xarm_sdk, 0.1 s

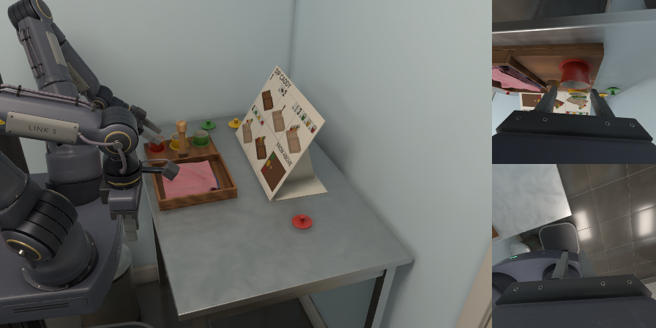R 234 -228 272, 0 0 -100, -8 -100 0, 22. L 277 466 77, 75 -2 -66, 3 100 0, 64. Base. Camera 325 -945 900, 15 81 -56, 99 -17 2
right.set_servo_cartesian([234.3, -227.5, 272.2, -179.8, -0.1, -4.7])
right.set_gripper_position(170)
left.set_servo_cartesian([277.4, 465.6, 76.6, 179.9, 48.8, 178.4])
left.set_gripper_position(497)
base.move(0.0, 0.0, 0.0)

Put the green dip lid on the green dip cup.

right.set_servo_cartesian([234.2, -227.9, 272.1, -179.9, -0.1, -4.7])
left.set_servo_cartesian([287.3, 474.5, 100.5, 180.2, 46.4, 178.9])
left.set_gripper_position(343)
